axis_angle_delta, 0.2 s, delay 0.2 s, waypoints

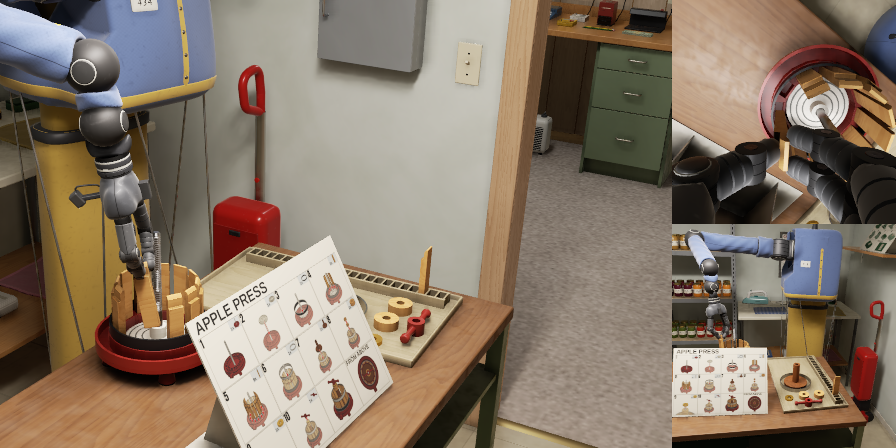R 674 -511 230, 10 16 -98, -70 72 4, 3, tips 0 -13 176, 15 12 178, -15 12 178. Camera 1909 -1496 948, -58 72 -37, 77 64 5

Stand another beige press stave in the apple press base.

position: -0.1 -0.1 -1.4; rotation: 0.72 -0.53 -0.45 0.3; gripper: 0.0; thumb: 0.0 1.2 -0.5; index: 0.0 -1.0 -0.4; middle: 0.0 -1.0 -0.4
